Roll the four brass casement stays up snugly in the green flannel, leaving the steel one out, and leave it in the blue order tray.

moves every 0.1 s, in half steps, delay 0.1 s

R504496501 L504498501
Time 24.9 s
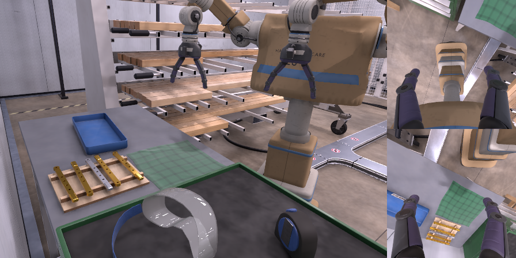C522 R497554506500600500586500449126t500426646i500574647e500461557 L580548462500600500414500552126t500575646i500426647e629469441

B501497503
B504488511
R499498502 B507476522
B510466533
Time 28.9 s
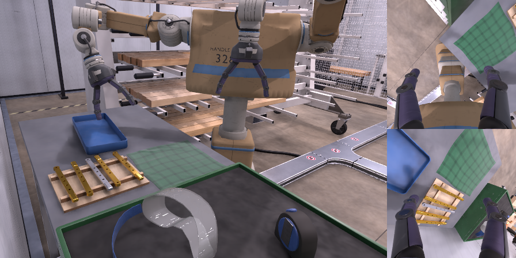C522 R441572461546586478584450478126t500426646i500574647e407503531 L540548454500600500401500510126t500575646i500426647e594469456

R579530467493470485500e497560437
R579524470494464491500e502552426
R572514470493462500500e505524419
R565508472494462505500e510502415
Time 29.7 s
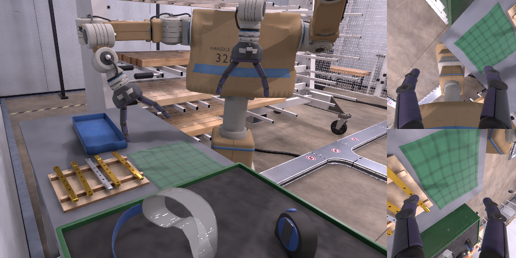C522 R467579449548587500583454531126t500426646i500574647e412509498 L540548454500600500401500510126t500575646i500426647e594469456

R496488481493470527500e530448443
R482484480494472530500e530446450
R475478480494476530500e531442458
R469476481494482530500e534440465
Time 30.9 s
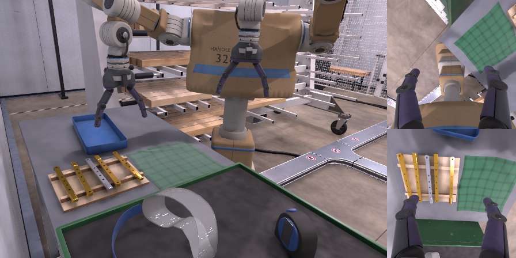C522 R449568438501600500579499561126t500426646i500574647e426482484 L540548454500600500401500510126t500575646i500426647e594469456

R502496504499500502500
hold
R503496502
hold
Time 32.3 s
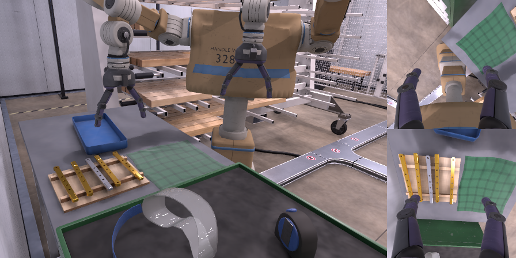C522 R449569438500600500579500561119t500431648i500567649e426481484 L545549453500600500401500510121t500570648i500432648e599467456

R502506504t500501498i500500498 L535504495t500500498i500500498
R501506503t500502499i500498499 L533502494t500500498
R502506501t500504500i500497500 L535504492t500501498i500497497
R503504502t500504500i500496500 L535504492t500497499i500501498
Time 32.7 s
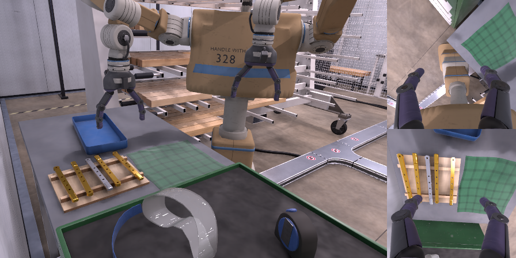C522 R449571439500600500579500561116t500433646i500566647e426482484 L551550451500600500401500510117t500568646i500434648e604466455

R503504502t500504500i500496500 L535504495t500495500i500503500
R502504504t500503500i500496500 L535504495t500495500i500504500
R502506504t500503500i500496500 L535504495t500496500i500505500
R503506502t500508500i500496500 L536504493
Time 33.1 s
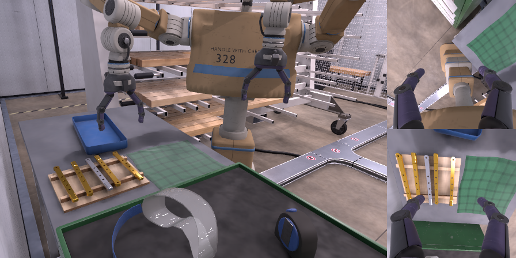C522 R449573439500600500579500561106t500438646i500561647e426483484 L559552449500600500401500510107t500562646i500438647e612466453

R502506501t500503500i500496500 L535504492t500498500i500504500
R501506503t500507500i500496500 L533504494t500493500i500505500
R502506504t500501500i500496500 L533504494t500497500i500505500
R502504504t500507500i500496500 L535504495t500493500i500505500
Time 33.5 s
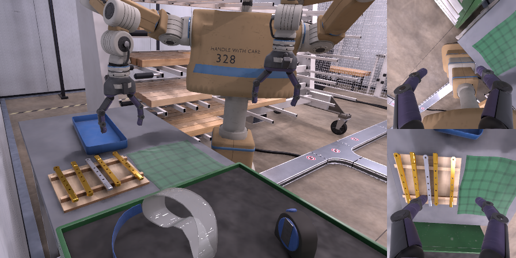C522 R449574439500600500579500561096t500444646i500557647e425484483 L565553448500600500401500510098t500557646i500443647e617467452

R503504502t500503500i500496500 L535504495t500499500i500505500
R503506502t500507500i500496500 L533504494t500493500i500505500
R502506501t500506500i500496500 L535502492t500499500i500505500
R502504501t500506500i500490500 L533502494t500493500i500505500
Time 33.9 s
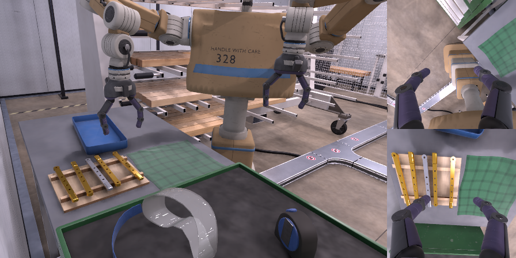C522 R449576439500600500579500561085t500450646i500552647e425485483 L572554446500600500401500510087t500552646i500449647e624468451

R503504502t500499500i500493500 L535504495t500499500i500505500
R502506504t500507500i500483499 L535504495t500492500i500505500
R502506504t500505500i500495500 L535504492t500499500i500505500
R502504504t500508500i500495500 L533504494t500493500i500505500
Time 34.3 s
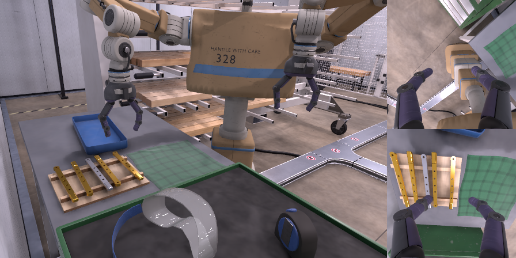C522 R449578439500600500579500561067t500456646i500540647e425486482 L579555444500600500401500510076t500547646i500454647e630469451

R502504501t500503499i500491499 L533504494t500499500i500504500
R502506501t500509499i500481497 L535504495t500493500i500505500e527502507
R503506502t500501500i500499500 L533504494t500499500i500507500e527502507
R503504502t500509499i500492499 L533504494t500491499i500518498e525504505
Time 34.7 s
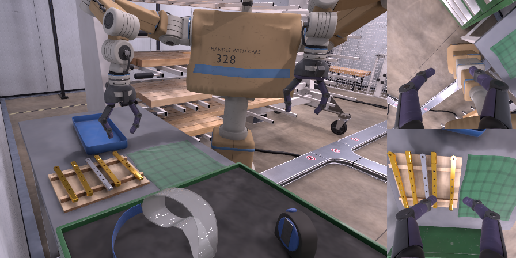C522 R449580439500600500579500561046t500464646i500527645e425488482 L587557442500600500401500510064t500542646i500461647e638470453

R503504502t500503500i500505501 L535504492t500495500i500504500e526498508
R501506503t500504501i500500501 L536504493t500495500i500502500e523492513
R501506503t500500501i500500501 L533502494t500498500i500501500e522496510
R502504504t500504500i500492499 L529502496t500495499i500509499e523502506
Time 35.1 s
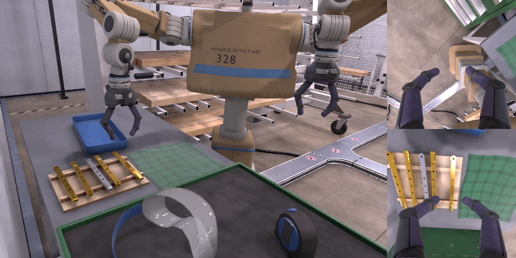C522 R449582439500600500579500561045t500468646i500530646e425488482 L594558440500600500400500510052t500536646i500467646e642470455

R503502502t500503499i500497499 L520502499t500499500i500500501e513504502
Rt500502500i500502500 Lt500499500i500497501e503502499
hold
Ri500503501 Li500497500
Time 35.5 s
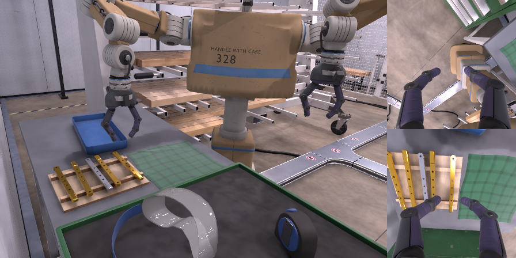C522 R449583439500600500579500561040t500471646i500527646e425489481 L597559440500600500401500510048t500534646i500469647e646470456

hold
hold
L503496502
L502496504
hold
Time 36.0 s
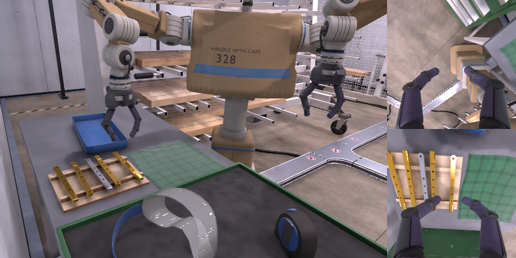C522 R449583439500600500579500561042t500470646i500529647e425489481 L597559440500600500401500510050t500534646i500467647e646470456

hold
hold
R503514499t500503499i500496499
R504530498t500507499i500491498
R507538497t500501500i500498500e505534482
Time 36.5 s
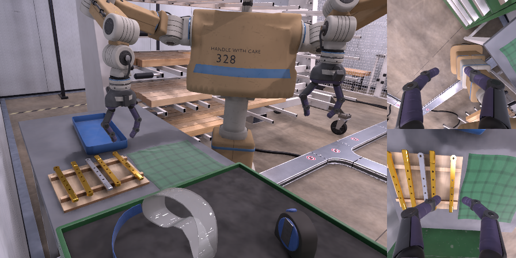C522 R449585438500600500579500561039t500472646i500527646e426491480 L597559440500600500401500510050t500534646i500467647e645470456

R507540497t500505499i500493499e505540482
R506544499t500503501i500498501e508540481
R506546499t500503499i500496499
R503546499t500502501i500499501
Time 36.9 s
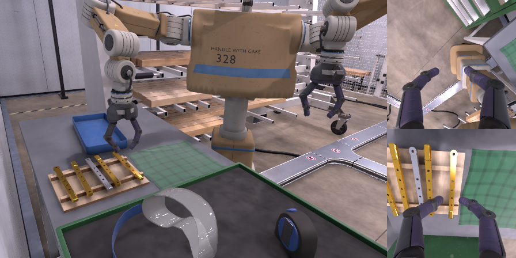C522 R450595437500600500579500561027t500477646i500521646e426499477 L597559440500600500401500510050t500534646i500467647e645470456

R502542501t500504499i500494499
R502538501t500501501i500500501
R502530501t500504499i500493498
R502516501t500499501i500502501
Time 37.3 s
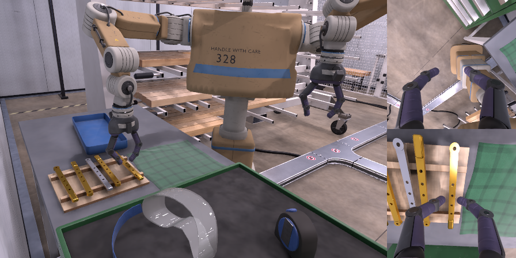C522 R451604437500600500579500561022t500480645i500518646e427503475 L597559440500600500401500510050t500534646i500467647e646470456

hold
Ri500504502
Rt500505500i500496500
Ri500495500
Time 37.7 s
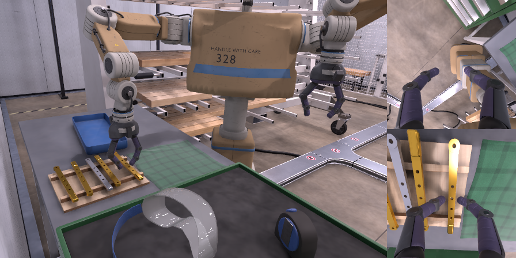C522 R451606437500600500579500561024t500479646i500519647e427505475 L597559440500600500401500510050t500534646i500467647e646470456

Rt500505500i500494500
Rt500505500i500498500
Rt500503499i500496498
Rt500508497i500487495
Rt500513494i500479491
Rt500514493i500477489
Rt500515493i500477490
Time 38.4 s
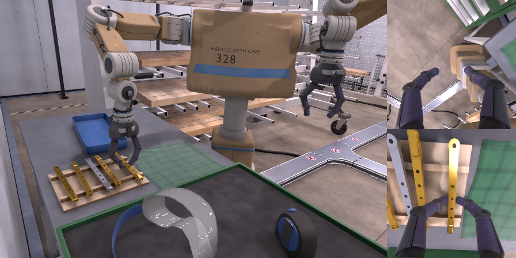C522 R451606437500600500579500561013t500486646i500515646e427505475 L597559440500600500401500510050t500534646i500467647e645470456

hold
hold
R502476504
R505454503
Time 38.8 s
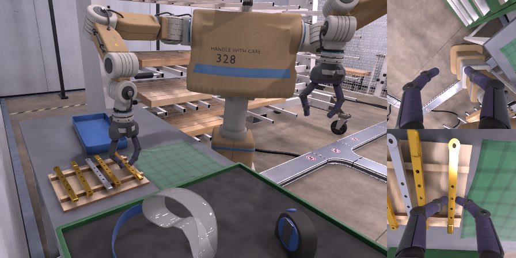C522 R451606437500600500579500561012t500486646i500514646e427505475 L597559440500600500401500510050t500534646i500467647e646470456

R521442512502500501500
R542440520502502501500
R567460529500504500500e520476485
R583486538500506500500
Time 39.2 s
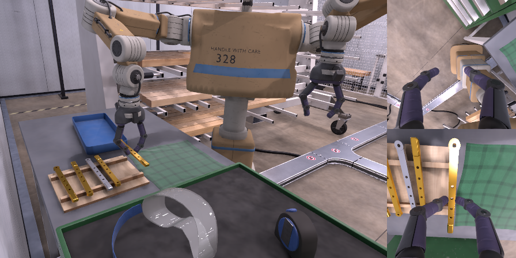C522 R459594441500600500580500560012t500486646i500514646e428497476 L597558440500600500401500510050t500534646i500467647e645470456

R588498541
R588500541503504499500
R571500534503504499500
R553500525501504498500
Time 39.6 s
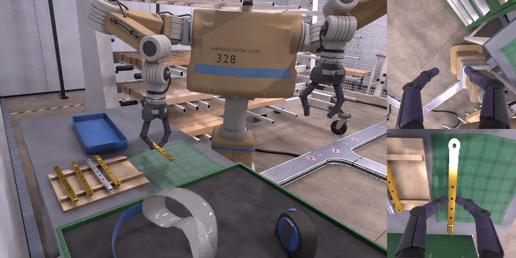C522 R475594448499600500582500557012t500486646i500514646e434498470 L597559440500600500401500510050t500534646i500467647e645470456

R530498516
hold
hold
hold
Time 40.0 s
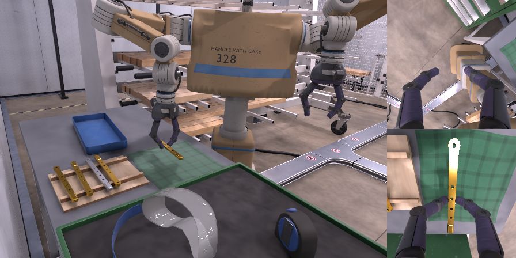C522 R480595451500600500583500556012t500486646i500514646e437498467 L597559440500600500401500510050t500534646i500467647e645470456

hold
hold
R499498502
hold
hold
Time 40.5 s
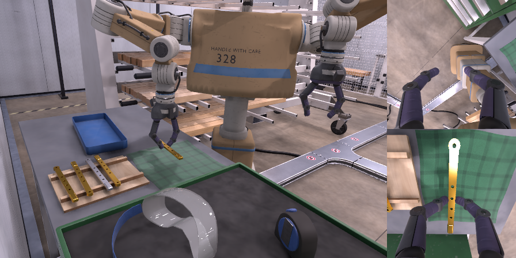C522 R480595451500600501583500556012t500486646i500514646e437499467 L597559440500600500401500510050t500534646i500467647e646470456

hold
R513510509
R525526517
R535540524
R535544527e536530476
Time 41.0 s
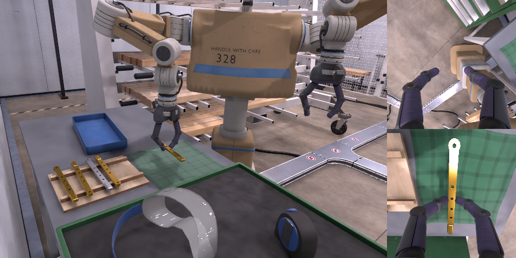C522 R483598452500600501583500556012t500486646i500514646e439501466 L597559440500600500401500510050t500534646i500467647e646470456

R525540520e527528482
R514532512
R505526506
R501520503t500511496i500483493
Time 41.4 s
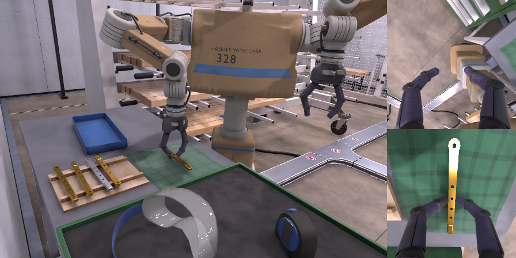C522 R488608456500600501583500556012t500486646i500514646e444508462 L597559440500600500401500510050t500534646i500467647e645470456

R501510503t500504499i500494498
Rt500499500i500501500
Rt500497500i500503500
hold
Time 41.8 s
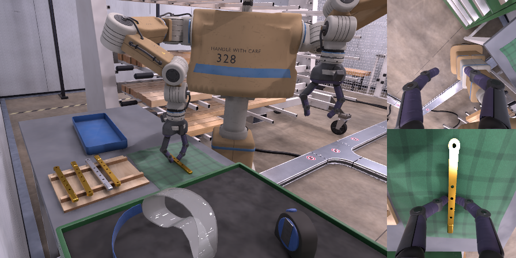C522 R488610456500600501583500556013t500485646i500515647e445510462 L597559440500600500401500510050t500534646i500467647e645470456

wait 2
Ri500502500
hold
Rt500499500
Rt500498500
R501496503
R501480503
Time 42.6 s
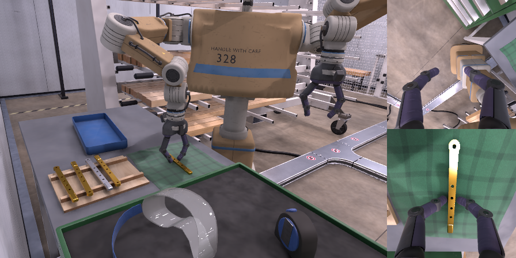C522 R488610456500600501583500556019t500483646i500518646e445510462 L597559440500600500401500510050t500534646i500467647e645470456

R499458502t500497500i500502500
R496434499
R488420496
R463432484
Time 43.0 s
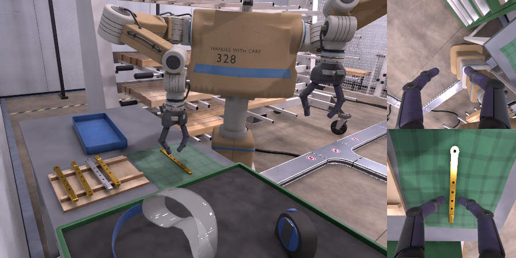C522 R487600456500600500583500556024t500479646i500520646e443504463 L597559440500600500401500510050t500534646i500467647e645470456

R436452470500498500500
R420468464
R414476463e457484541
R412478461e469486534
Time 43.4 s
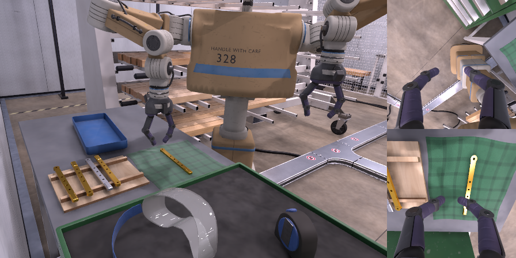C522 R473590449501600500582499557024t500479646i500520646e433496471 L597559440500600500401500510050t500534646i500467647e646470456

R415478461499498502500e475488529
R415480461
R414480463
R416480464
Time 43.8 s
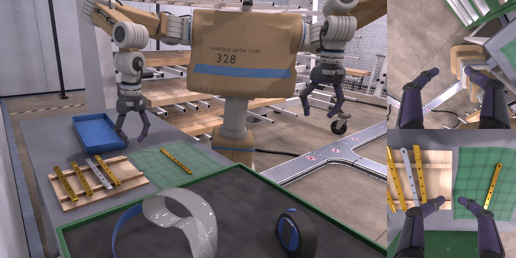C522 R452586438501600500582499558024t500479646i500520646e425494480 L597559440500600500401500510050t500534646i500467647e646470456

R418480463501498503500
R429482468
R447484475
R472490488
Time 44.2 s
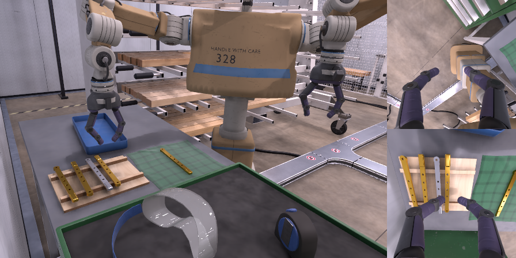C522 R436583431501600501581499559024t500479646i500520646e425493480 L597559440500600500401500510050t500534646i500467647e646470456

hold
hold
R503496502
hold
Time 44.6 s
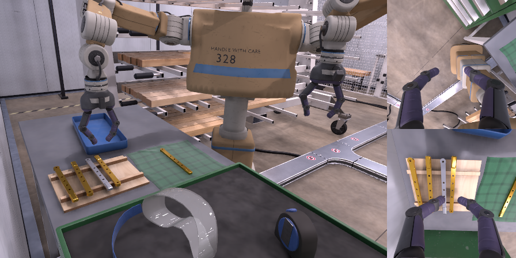C522 R435582431500600501581500559024t500479646i500520646e425493480 L597559440500600500401500510050t500534646i500467647e646470456

hold
hold
R503496502
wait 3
R507520500
R508544498
R511562495
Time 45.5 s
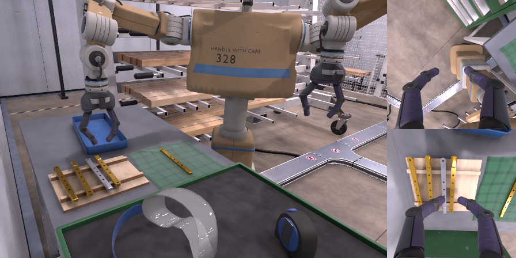C522 R436584430500600501581500559024t500479646i500520646e426494479 L597558440500600500401500510050t500534646i500467647e645470456

R511570495
R508564498
R504548501
R503538502
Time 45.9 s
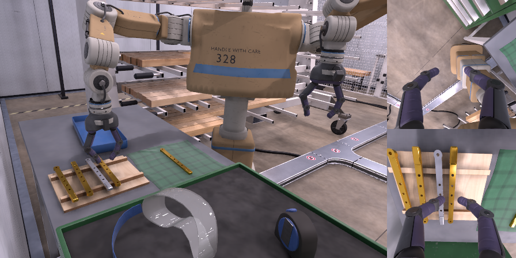C522 R437599429500600501581500559024t500479646i500520646e428502475 L597559440500600500401500510050t500534646i500467647e646470456

R502530501
R502520504t500499501
R504518505t500500502i500496500
hold
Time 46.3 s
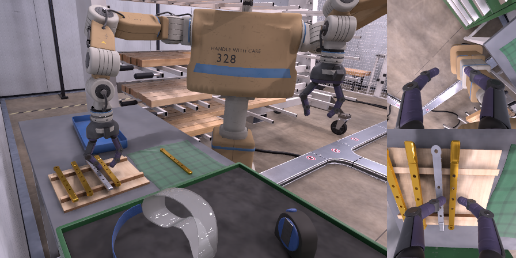C522 R437604428499600499581502558022t500481644i500520646e428505474 L597558440500600500401500510050t500534646i500467647e645470456

R505518506502498497500i500496500
Rt500500502i500496500
Ri500501500
Rt500495503i500499500
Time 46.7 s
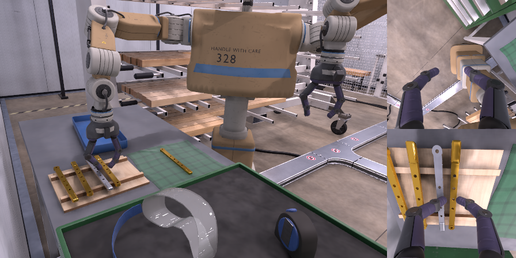C522 R437604428498600499581503558017t500483644i500517647e428505474 L597559440500600500401500510050t500534646i500467647e645470456

Rt500499501i500494498
Rt500500501i500492497
Rt500501501
hold
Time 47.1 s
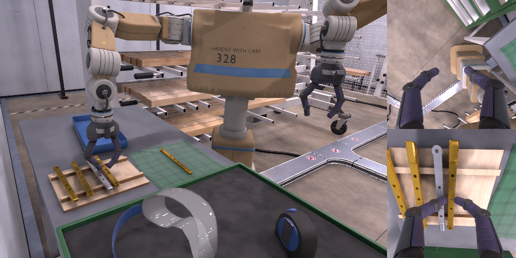C522 R437604428498600499581503558012t500483643i500511645e428505474 L597559440500600500401500510050t500534646i500467647e645470456

Rt500501501i500497499
Rt500502501i500496499
Rt500503501i500495498
Rt500503501i500495498
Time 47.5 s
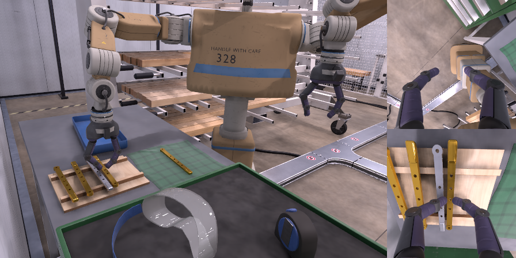C522 R437604428498600499581503558008t500484642i500508644e428505474 L597559440500600500401500510050t500534646i500467647e645470456

Rt500504501i500494498
Rt500503501i500493498
Rt500504500i500492497
Ri500491496
Rt500505499i500489496
Rt500506499i500488495
hold
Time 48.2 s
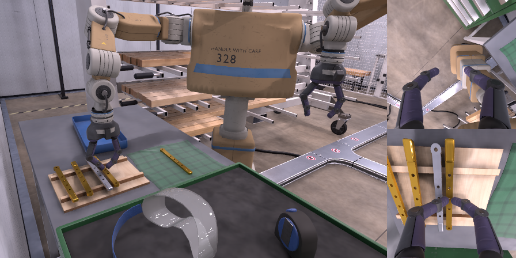C522 R438604428499600499581501559003t500487643i500506643e428505474 L597559440500600500401500510050t500534646i500467647e645470456

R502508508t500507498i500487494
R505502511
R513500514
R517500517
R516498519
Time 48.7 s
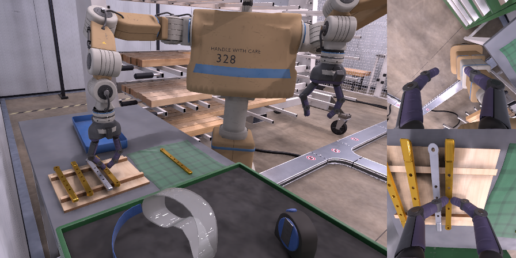C522 R439604430499600500581501559003t500486643i500505643e427505475 L597559440500600500401500510050t500534646i500467647e645470456

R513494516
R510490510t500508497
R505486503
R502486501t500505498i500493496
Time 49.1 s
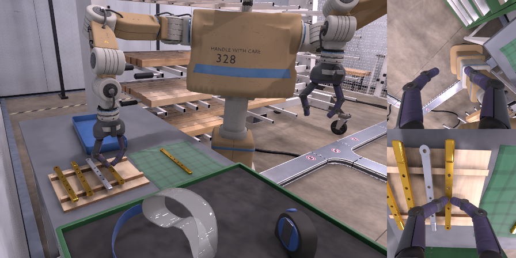C522 R441603431500600500581500559000t500489643i500501641e427504476 L597558440500600500401500510050t500534646i500467647e646470456

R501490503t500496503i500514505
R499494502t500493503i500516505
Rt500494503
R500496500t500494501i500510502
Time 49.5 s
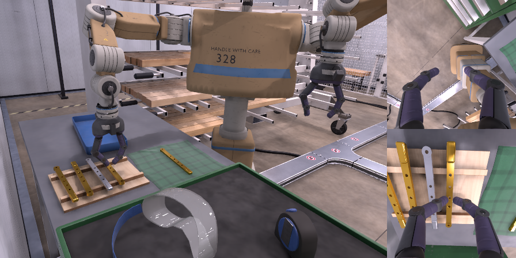C522 R441602431500600500581500559012t500484645i500513645e427504476 L597558440500600500401500510050t500534646i500467647e646470456

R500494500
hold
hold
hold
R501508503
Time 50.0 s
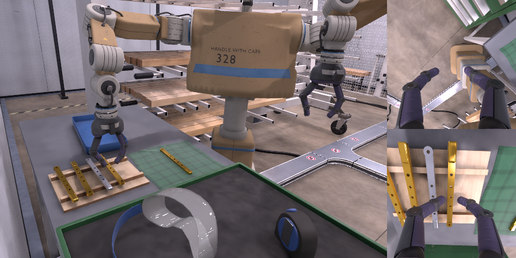C522 R440601431500600500581500559023t500480646i500520647e427504476 L597559440500600500401500510050t500534646i500467647e646470456

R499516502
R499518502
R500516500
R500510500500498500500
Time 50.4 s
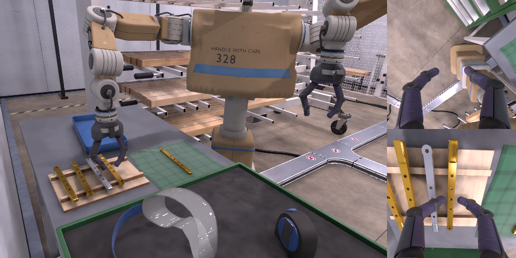C522 R440605431500600500581500559023t500480646i500520647e427506475 L597559440500600500401500510050t500534646i500467647e646470456

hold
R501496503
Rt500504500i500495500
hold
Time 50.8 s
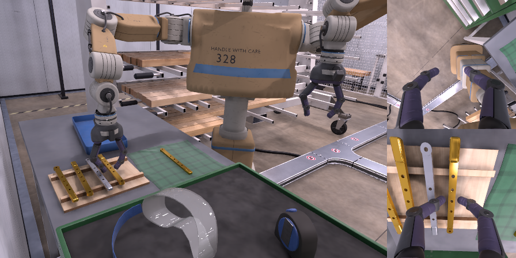C522 R440606431500600501580500560023t500480646i500520647e428506475 L597559440500600500401500510050t500534646i500467647e646470456

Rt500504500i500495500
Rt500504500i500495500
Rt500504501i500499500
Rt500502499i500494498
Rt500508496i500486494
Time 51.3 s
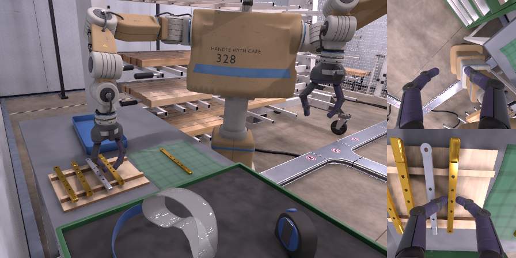C522 R440606431500600500580500559013t500485646i500514647e427506475 L597559440500600500401500510050t500534646i500467647e645470456

Rt500513493i500478489
Rt500514493i500478489
Rt500514494i500478490
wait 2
R503476502
R505456503
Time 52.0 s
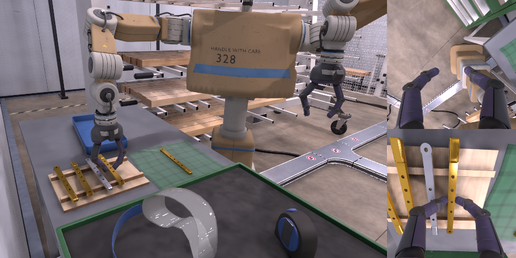C522 R440606431500600500580500560012t500485645i500514646e427506475 L597559440500600500401500510050t500534646i500467647e646470456

R518442510501500498500
R535438517502502497500
R557458527503502495500
R577482536505502493500
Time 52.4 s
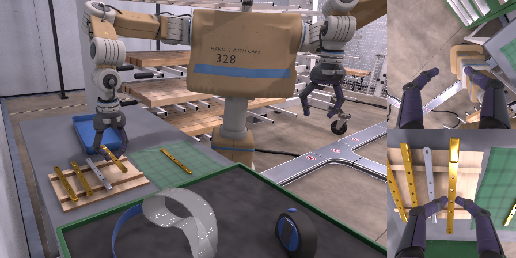C522 R443596432501600501581499559012t500485645i500514646e426501477 L597559440500600500401500510050t500534646i500467647e646470456

R585496539507502493500
R586500540508502491500
R586500540507502490500
R580500538506502492500
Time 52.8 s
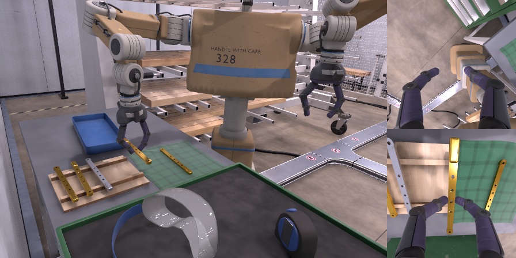C522 R460594440506600505581492558012t500485645i500514646e427501476 L597559440500600500401500510050t500534646i500467647e645470456

R568500532506502492500e514502483
R549498524
R527496514502500497500
hold
